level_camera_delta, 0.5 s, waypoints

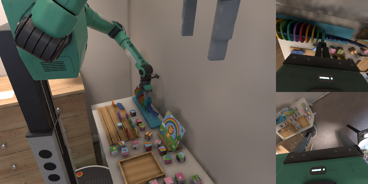R 95 89 308, 0 100 0, 11 0 -99, 110. L 42 747 1156, 0 100 -1, 35 -1 -94, 5. Base. Camera 889, -1 52 86, 100 2 0

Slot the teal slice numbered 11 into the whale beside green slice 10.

R500500500 L500504500500500500495 B500500500
